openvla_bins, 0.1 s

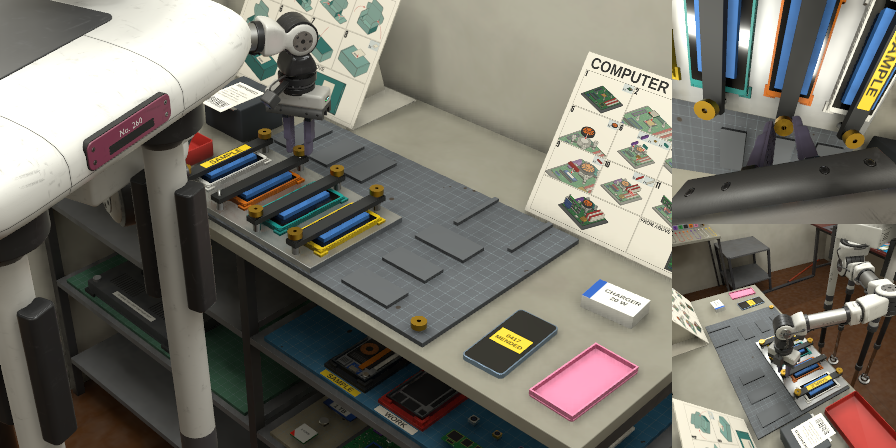R -68 -145 2086, 1 84 54, -94 -17 29, 25. Base. Camera 1929, -2 -84 -54

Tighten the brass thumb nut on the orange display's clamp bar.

128 128 128 128 157 148 81 128 128 128
